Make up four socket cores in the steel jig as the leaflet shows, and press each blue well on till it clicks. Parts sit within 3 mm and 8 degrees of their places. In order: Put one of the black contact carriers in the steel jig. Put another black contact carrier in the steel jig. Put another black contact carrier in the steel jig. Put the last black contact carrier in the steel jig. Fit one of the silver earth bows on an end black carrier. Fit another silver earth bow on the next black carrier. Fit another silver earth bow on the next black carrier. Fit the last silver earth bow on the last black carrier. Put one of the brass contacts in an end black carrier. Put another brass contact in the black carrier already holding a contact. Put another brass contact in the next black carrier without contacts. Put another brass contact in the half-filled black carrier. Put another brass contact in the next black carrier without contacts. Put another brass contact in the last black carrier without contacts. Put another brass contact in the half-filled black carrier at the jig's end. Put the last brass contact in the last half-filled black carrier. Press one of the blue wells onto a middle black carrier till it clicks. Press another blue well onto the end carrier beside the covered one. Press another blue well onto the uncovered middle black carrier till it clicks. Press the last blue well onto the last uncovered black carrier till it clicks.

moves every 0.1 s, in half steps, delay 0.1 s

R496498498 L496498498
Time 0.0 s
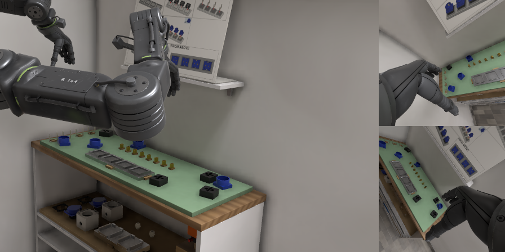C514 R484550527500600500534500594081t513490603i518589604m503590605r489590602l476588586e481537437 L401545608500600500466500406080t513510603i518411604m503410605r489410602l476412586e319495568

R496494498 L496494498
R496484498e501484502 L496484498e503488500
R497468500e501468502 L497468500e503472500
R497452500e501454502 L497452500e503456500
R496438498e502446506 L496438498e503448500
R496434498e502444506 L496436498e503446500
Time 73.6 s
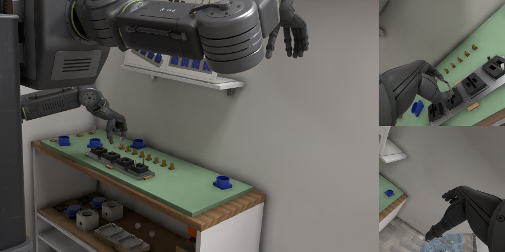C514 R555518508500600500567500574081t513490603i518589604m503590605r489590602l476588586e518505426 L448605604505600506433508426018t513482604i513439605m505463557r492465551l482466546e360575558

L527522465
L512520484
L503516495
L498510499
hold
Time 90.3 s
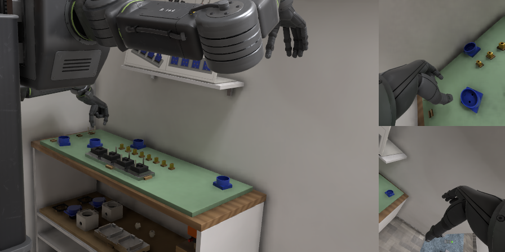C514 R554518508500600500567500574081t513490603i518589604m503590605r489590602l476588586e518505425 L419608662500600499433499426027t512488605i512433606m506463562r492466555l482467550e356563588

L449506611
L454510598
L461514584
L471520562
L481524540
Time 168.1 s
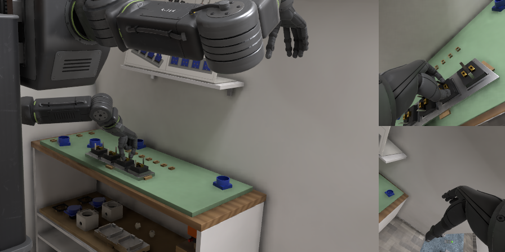C514 R555518508500600500567500574081t513490603i518589604m503590605r489590602l476588586e518505425 L457617595501600501435501424009t513476604i513445605m506464562r492466554l482467548e365574571

L497476501e501496510
L496470500l501500501e501496510
Lr500501501e502498508
hold
Ll500500501
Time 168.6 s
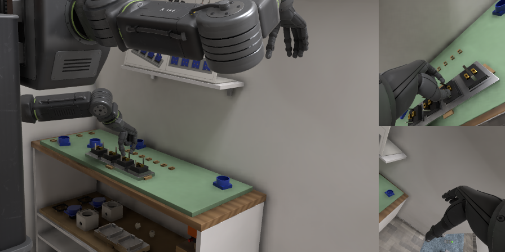C514 R555518508500600500567500574081t513490603i518589604m503590605r489590602l476588586e518505425 L457613595501600501435501424009t513477604i513445605m506464562r492466555l482467549e365573573

L498498499
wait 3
L497500501t500501500i500498500m500499501
Lt500508502i500490502m499499510
Lt500520502i502479502m498489529
Lt500529499i505472499m498465539
Lt500526497i505477497m499455533
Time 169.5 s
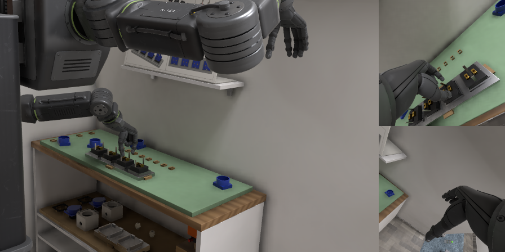C514 R555518508500600500567500574081t513490603i518589604m503590605r489590602l476588586e518505425 L457612595501600501435501424023t512484606i513434608m505463574r492466556l482467550e365573573

Li505486497m501462516
Li503494498m502477502
Lm502488499
Lm501493499
hold
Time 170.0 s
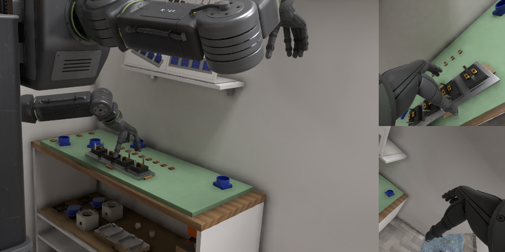C514 R555518508500600500567500574081t513490603i518589604m503590605r489590602l476588586e518505425 L457612595501600501435501424080t512510603i519413605m505414605r492466556l482467550e365573573

Lt500498501i501499500m499500500
L492494507500496500500t500490501i501504500m500507500
L485486517500492500500t500489501i500510500m500512500
L472480537500486500500t500489501i500510500m500512500
L456482560500482500500i500510499m500512500
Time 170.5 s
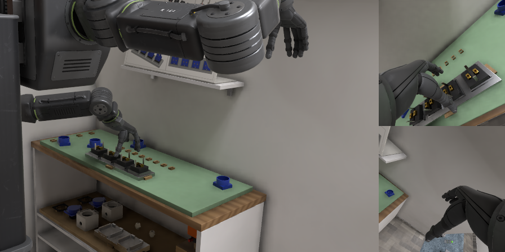C514 R555518508500600500567500574081t513490603i518589604m503590605r489590602l476588586e518505425 L456612596500600501437501422073t512504604i520419606m505417605r492466556l482467550e365573573

L441488581500478500500t500496499i500503500m500505500
L429494598500478500500t500497498i500504500m500505500e455470534
L424496606500478500500t500502499m500501500
L420496609500478500500t500499501i500505500m500505500r500500499l500500499
L422496610500478500500t500498500i500501500m500502500r499500500l500501500
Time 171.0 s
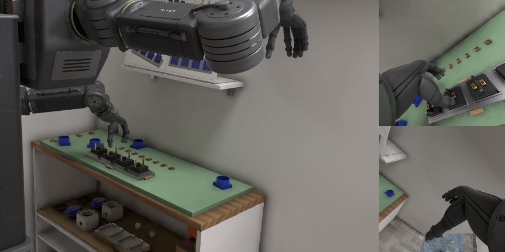C514 R555518508500600500567500574081t513490603i518589604m503590605r489590602l476588586e518505425 L446610611500600501447501415054t512495605i520428606m505428605r492466556l482467550e357569578

L420496609500478500500m500501500
L421498607502478501500t500495500i500499500m500500499r500499499l500500499
L422498605502478501500t500501500m500499500r500499500l501500500
L429504598502478501500t500500499m500501500e482472527
L438508587500478500500t500497500i500502500m500502500r500500499l500500499
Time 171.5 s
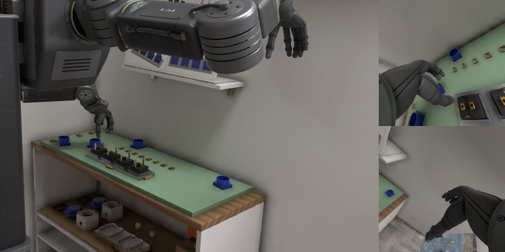C514 R554518508500600500567500574081t513490603i518589604m503590605r489590602l476588586e518505425 L428609636500600501463501407049t512492605i520430606m505430605r492466555l482467549e349562584

L452516567500478500500t500499500i500500499m501500500r500500501l500499500
L467524545500480500500t500499500i500500499m500499500l500500501
L480524526i500499500r500500501l500500501
L489516510502492501500
L496510502
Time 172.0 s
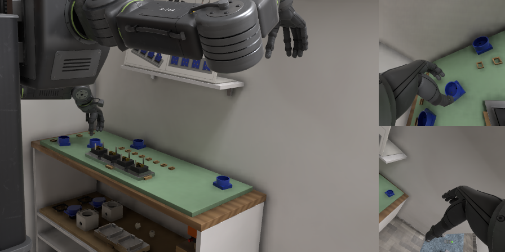C514 R554518508500600500567500574081t513490603i518589604m503590605r489590602l476588586e518505425 L419613650500600500477500403048t513491605i520430605m505430605r492466556l482467550e349560587

L498508499
L498506499500500500500
hold
hold
hold
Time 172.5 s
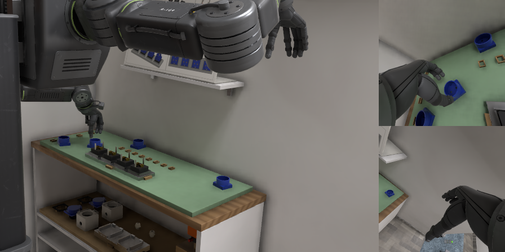C514 R554518508500600500567500574081t513490603i518589604m503590605r489590602l476588586e518505425 L418615650500600500478500402049t513491604i520430605m505430605r492466556l482467550e350561586

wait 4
L499514497
L501528498
L501536498
L498534499t500497500i500503500m500503500
L498526499t500495500i500505500m500505500
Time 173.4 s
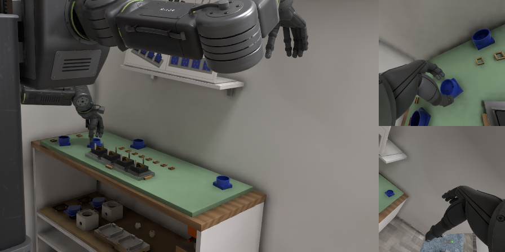C514 R554518508500600500567500574081t513490603i518589604m503590605r489590602l476588586e518505425 L419619650500600500478500402049t513491604i520430605m505430605r492466556l482467550e351562585

L497518498t500495500i500505500m500505500
Lt500495500i500505500m500505500
Lt500496500i500505500m500505500
L498500499t500496500i500505500m500505500
Lt500498500i500501500m500501500
Lt501492499i500502499m500502499r500500498l500500499
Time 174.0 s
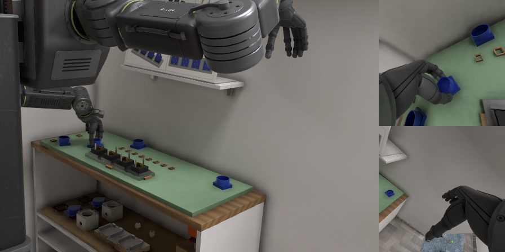C514 R554518508500600500567500574081t513490603i518589604m503590605r489590602l476588586e518505425 L419622650500600500478500402037t512487605i520437606m505437606r492466556l482467550e352563585

Lt501487498i499504499m500504498l501500498
L498496499r500500497
L498490499t501487498i499507499m500506499l501499498
L498480499t500492499i500505500m500505500r500500498l501500498
L498470499r500500498
L501460494499504497500m500505499r500500498l500500498
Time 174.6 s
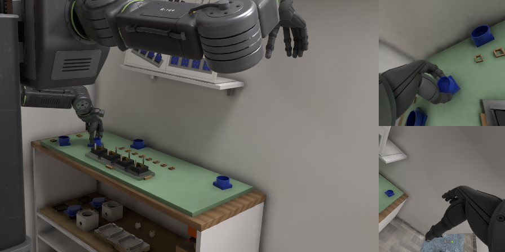C514 R554518508500600500567500574081t513490603i518589604m503590605r489590602l476588586e518505425 L419621650499600500478500402035t513485604i520437605m505437605r492466552l483467548e352563585

L507452483499512495500r500500498l500500498
L518448462496522491500
L533450436493530489500t501491499i499505499r500500498l500500498
L544454412492534486500t501489498i499506499r500499498e468480500
L554458395492536486500t501488498m500506498e475486495
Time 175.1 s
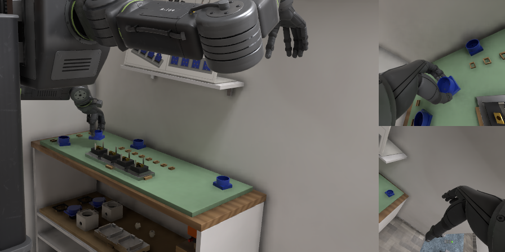C514 R554518508500600500567500574081t513490603i518589604m503590605r489590602l476588586e518505425 L422611645504600499469500405035t513485605i520437606m505437606r492466550l482467545e347559586

L558464388492536486500t501487498l500499499e483492493
L561468387492536486500r500499499e492498491
L557476394491536483500
L551484405491536483500l500499499
L539496421490534485500
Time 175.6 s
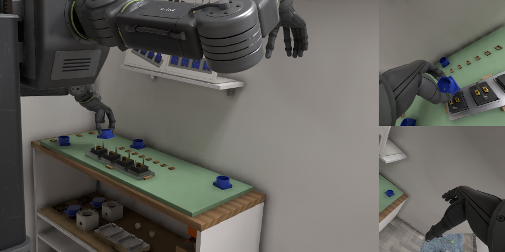C514 R554518508500600500567500574081t513490603i518589604m503590605r489590602l476588586e518505425 L434604622512599492445500416035t513485605i520437606m505438605r492465548l482466543e343558584

L530508441492530486500
L518516462494524490500
L508518482
L502514492t500489498m500505499r499499499
L498510499t500491498i500504499m500504499
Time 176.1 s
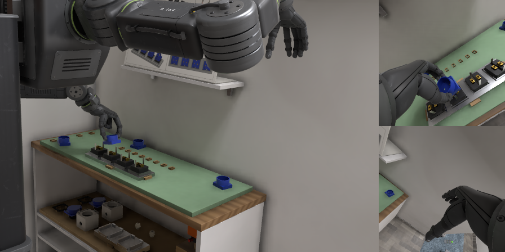C514 R554518508500600500567500574081t513490603i518589604m503590605r489590602l476588586e518505425 L441605610518597484430501429035t513485605i520437606m505438605r492465548l482465543e343557584

hold
Lt500491499
L498500499
hold
hold
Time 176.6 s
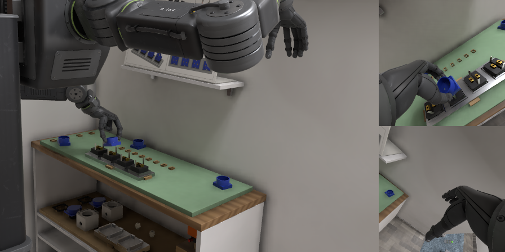C514 R554518508500600500567500574081t513490603i518589604m503590605r489590602l476588586e518505425 L441607610518597484429501429036t512486604i520437605m505437605r491464547l482465542e343558583

hold
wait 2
L497510498
L495520497502502501500
L495524497
L497518498
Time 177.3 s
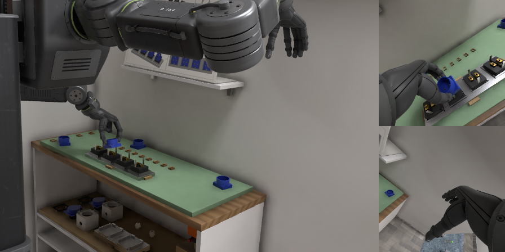C514 R554518508500600500567500574081t513490603i518589604m503590605r489590602l476588586e518505425 L441609610518597484429501430036t512486605i520437605m505437605r491464547l482465542e343558583

L499510497502500501500
L503504495
L506502494
L507500492502500501500
L504502493508500509500t502491499l500500501
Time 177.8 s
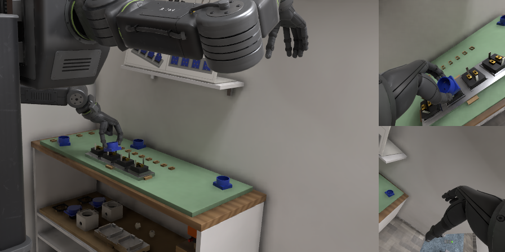C514 R554518508500600500567500574081t513490603i518589604m503590605r489590602l476588586e518505425 L442611609517597485429501430036t512486605i520437605m505437605r491464547l482465542e344559582

L501502494517500519500
L500504496524500526500
L499504497528500528500t501490498
L501502498522500522500
hold
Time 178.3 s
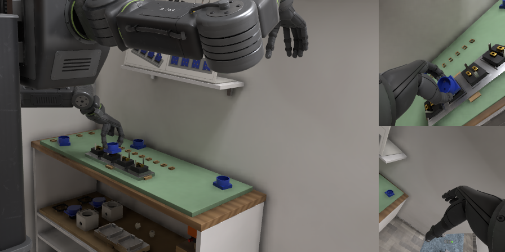C514 R555518508500600500567500574081t513490603i518589604m503590605r489590602l476588586e518505425 L442612609503600498429501430035t514485605i520437605m505437605r491464547l481465543e349563580

Lt500491499
hold
hold
hold
hold
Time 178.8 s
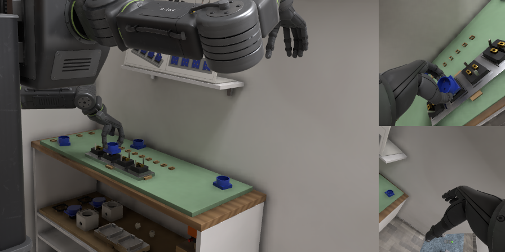C514 R554518508500600500567500574081t513490603i518589604m503590605r489590602l476588586e518505425 L442612609499600502429500430035t514485605i520437605m505437605r491464547l481465543e351565579

L497504501t500489498i499506499
L496510500t500486497i499507499m500506498
L496514500l501500500
L496514500t500485497i499508499m500507498
L498516499
L498518499
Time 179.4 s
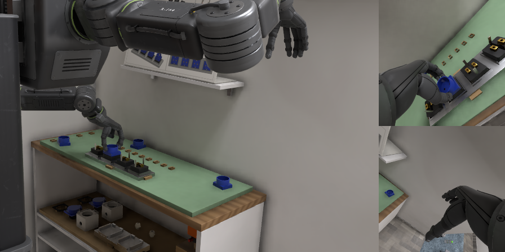C514 R554518508500600500567500574081t513490603i518589604m503590605r489590602l476588586e518505425 L442614609499600502429500430035t513485604i520437605m505437605r491464547l482465543e351565579

L498522499t501484497i499509499m500508498
L497524501t501481496
L497522501t502480495i499511498m500509498
L497520501i499510498
hold
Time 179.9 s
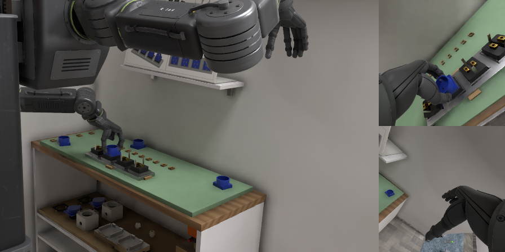C514 R554518508500600500567500574081t513490603i518589604m503590605r489590602l476588586e518504425 L442616609499600502429501430034t512485604i520438605m505438604r491464547l482465543e351565578

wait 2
L496510500
L496504500
L496498500
L497494501
L498492499
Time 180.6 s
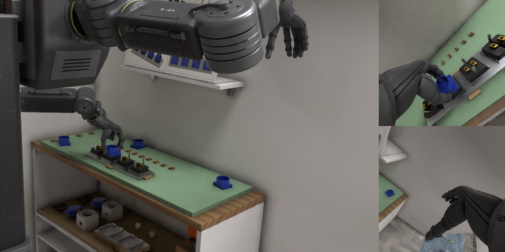C514 R555518508500600500567500574081t513490603i518589604m503590605r489590602l476588586e518505425 L442616609499600502429501430034t512485604i520438605m505438605r491464547l482465543e351565578

L498490499
hold
hold
hold
hold
L497504501
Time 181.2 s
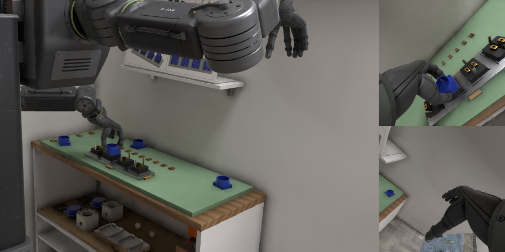C514 R554518508500600500567500574081t513490603i518589604m503590605r489590602l476588586e518505425 L442614609499600502429500430034t512485604i520438605m505438605r491464547l482465543e351565578

L497508501t502485497i499508498m500507498
Lt500495500i500503500m500503500
L497502498t500501500i500499500m500499500
Lt500501500i500498500
Lt500501500i500498500m500498500
